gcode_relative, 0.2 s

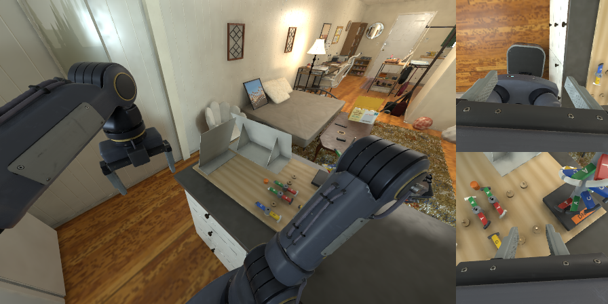R 83 -690 189, 60 -23 -77, -36 -93 0, 44. L 373 -52 407, 0 0 -100, 0 -100 0, 110. Base. Camera 39 -54 700, 62 -47 -62, -60 -80 0

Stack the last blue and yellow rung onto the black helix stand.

T1 G91 G1 X3.3 Y36.5 Z-35.1 A-0.2 B-0.1 C3.9 S43.8
